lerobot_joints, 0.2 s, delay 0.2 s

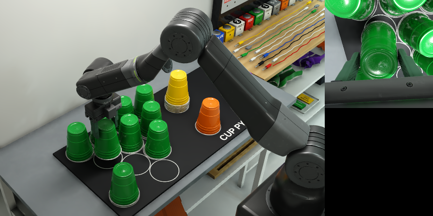R joints -23 60 62 0 58 23, 661 184 157, -1 0 -100, 0 -100 0, 66. Torso joints 533. Base. Camera -198 806 1143, 53 -55 -65, -70 -71 2
{"j1.pos": -23.0, "j2.pos": 59.6, "j3.pos": 62.3, "j4.pos": 0.0, "j5.pos": 58.4, "j6.pos": 22.8, "grip.pos": 60, "t1.pos": 533.0, "forward.pos": 0.0, "left.pos": 0.0, "turn_left.pos": 0.0}

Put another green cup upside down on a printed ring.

{"j1.pos": -22.6, "j2.pos": 63.1, "j3.pos": 61.6, "j4.pos": -0.1, "j5.pos": 55.4, "j6.pos": 22.5, "grip.pos": 58, "t1.pos": 533.0, "forward.pos": 0.0, "left.pos": 0.0, "turn_left.pos": 0.0}
